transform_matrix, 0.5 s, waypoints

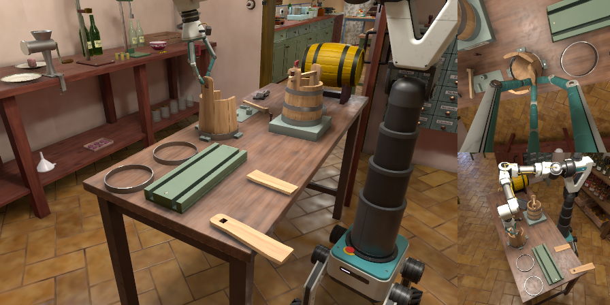R 308 -616 223, -11 12 -99, 81 -56 -16, 5, tips 0 -7 198, 11 7 199, -6 4 198. Base. Camera 1121 230 517, -67 -59 -45, -66 75 0
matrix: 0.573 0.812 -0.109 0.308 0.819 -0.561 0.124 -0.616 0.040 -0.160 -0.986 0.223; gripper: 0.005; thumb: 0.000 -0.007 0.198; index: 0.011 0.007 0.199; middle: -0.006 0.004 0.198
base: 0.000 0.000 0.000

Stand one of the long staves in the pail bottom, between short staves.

matrix: 0.573 0.812 -0.109 0.308 0.819 -0.560 0.124 -0.617 0.040 -0.161 -0.986 0.205; gripper: 0.000; thumb: 0.001 0.002 0.195; index: -0.006 -0.004 0.191; middle: 0.003 0.002 0.195
